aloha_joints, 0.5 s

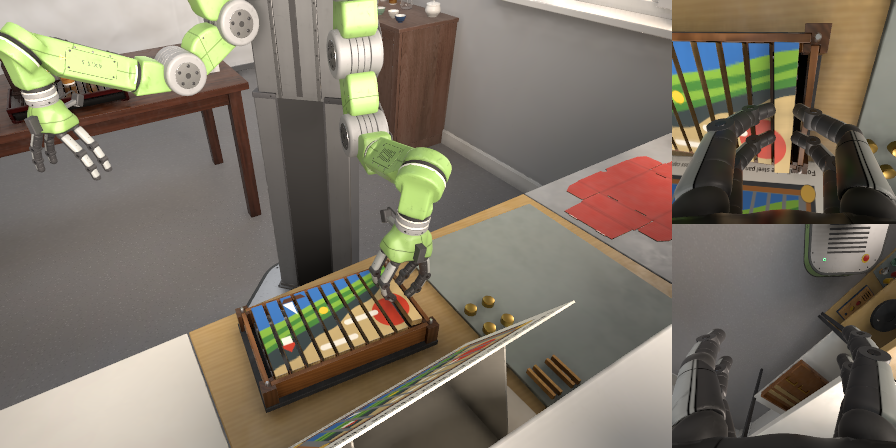R joints 35 -41 89 69 108 162 -17, 349 -386 235, 0 0 -100, 0 100 0, 126, tips 18 -74 147, 18 74 147, -18 74 147, -18 -74 147. L joints 32 -9 19 99 137 137 48, 389 349 79, 9 -11 -99, -63 76 -14, 17, tips 19 16 146, 18 -17 146, -18 -17 146, -18 16 146. Torso joints 743. Base. Camera 1009 426 721, -75 -24 -61, -28 96 -3
[0.562, -0.163, 0.335, 1.727, 2.384, 2.399, 0.839, 0.14, 0.019, 0.016, 0.146, 0.018, -0.017, 0.146, -0.018, -0.017, 0.146, -0.018, 0.016, 0.146, 0.614, -0.711, 1.558, 1.202, 1.882, 2.823, -0.302, 1.00, 0.018, -0.074, 0.147, 0.018, 0.074, 0.147, -0.018, 0.074, 0.147, -0.018, -0.074, 0.147, 0.743, 0.000, 0.000, 0.000]

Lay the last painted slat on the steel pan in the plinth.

[0.561, -0.160, 0.325, 1.722, 2.395, 2.381, 0.850, 0.17, 0.019, 0.020, 0.146, 0.018, -0.020, 0.147, -0.018, -0.020, 0.146, -0.018, 0.019, 0.146, 0.614, -0.710, 1.558, 1.202, 1.882, 2.823, -0.302, 1.00, 0.018, -0.074, 0.147, 0.018, 0.074, 0.147, -0.018, 0.074, 0.147, -0.018, -0.074, 0.147, 0.743, 0.000, 0.000, 0.000]
